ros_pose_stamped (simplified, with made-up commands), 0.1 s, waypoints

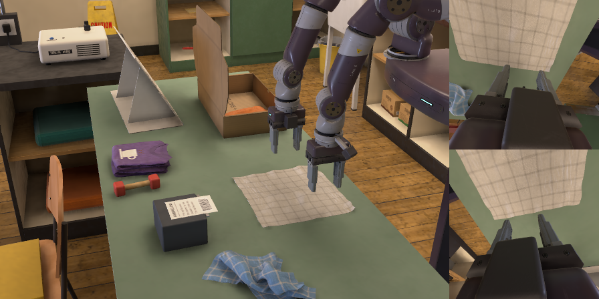R 458 -119 90, -1 0 -100, 100 1 -1, 57. L 428 93 84, -1 0 -100, -100 0 1, 59. Base. Camera 970 1190 815, -22 -86 -47, -97 25 -1
right_pose: {position: {x: 0.4583, y: -0.1186, z: 0.0902}, orientation: {x: -0.705, y: -0.710, z: 0.004, w: 0.003}}
right_gripper: {position: 0.0573}
left_pose: {position: {x: 0.4280, y: 0.0926, z: 0.0839}, orientation: {x: 0.708, y: -0.706, z: -0.004, w: 0.003}}
left_gripper: {position: 0.0588}
base: {forward: 0.0000, left: 0.0000, turn_left: 0.000}

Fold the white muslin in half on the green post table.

right_pose: {position: {x: 0.4713, y: -0.1185, z: 0.0924}, orientation: {x: -0.705, y: -0.710, z: 0.003, w: 0.001}}
left_pose: {position: {x: 0.4595, y: 0.0911, z: 0.0887}, orientation: {x: 0.705, y: -0.709, z: -0.002, w: 0.000}}
left_gripper: {position: 0.0613}
base: {forward: 0.0001, left: 0.0000, turn_left: 0.000}
